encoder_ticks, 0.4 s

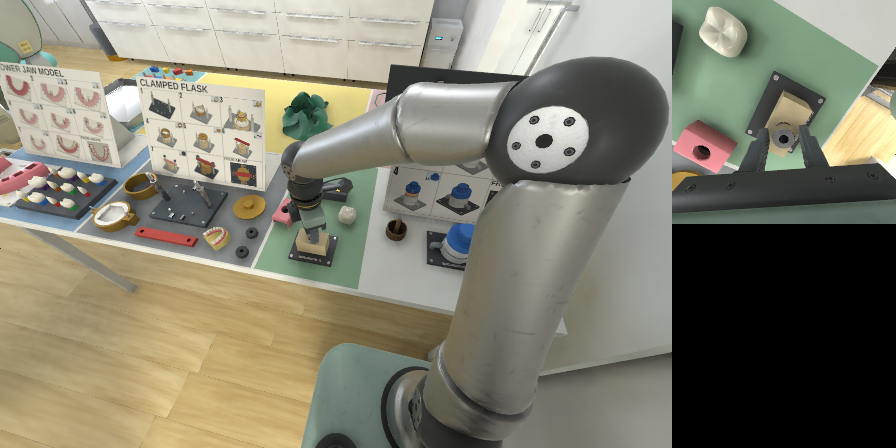R joints -3 23 50 114 -22 53 -58, 352 309 80, 0 0 -100, -84 -54 0, 36. Torso joints 452. Camera 5 166 605, 59 13 -80, 22 -98 0
2016,2307,2621,3350,1797,2648,1385,36,452

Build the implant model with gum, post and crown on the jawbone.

2066,2335,2690,3350,1751,2663,1105,12,452
